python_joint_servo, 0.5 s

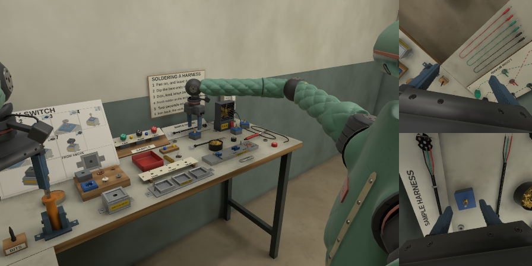R joints 104 73 -103 90 94 -90 -50, 757 -648 70, 0 0 -100, -91 41 0, 60. L joints 118 53 -101 102 108 -97 48, 754 311 262, 0 0 -100, 0 100 0, 110. Torso joints 513. Base. Camera 324 563 535, 30 -88 -37, -95 -31 -1
right.servo_j([1.808, 1.275, -1.790, 1.563, 1.637, -1.573, -0.865])
right.gripper.move(0.060)
left.servo_j([2.053, 0.931, -1.767, 1.772, 1.882, -1.700, 0.834])
left.gripper.move(0.110)
torso.move(0.513)
base.move(0.000, 0.000, 0.000)

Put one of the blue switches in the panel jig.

right.servo_j([1.754, 1.279, -1.793, 1.569, 1.622, -1.517, -0.863])
